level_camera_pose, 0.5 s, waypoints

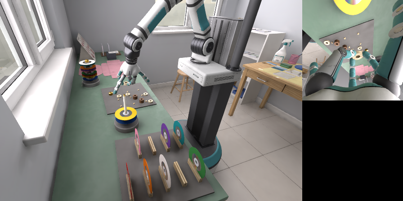R -122 401 794, -17 97 19, -63 -26 73, 35, tips 0 3 140, 109 -35 131, 23 29 147, -22 29 147, -112 -37 129. Base. Camera 606, 1 54 84, 100 -2 0
R469600449483597519437474573035t500500500i500500500m500500500r500500500l500500500 B500500500

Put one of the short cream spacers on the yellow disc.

R472594414481597517428474564032i502499498m498500500r502500500
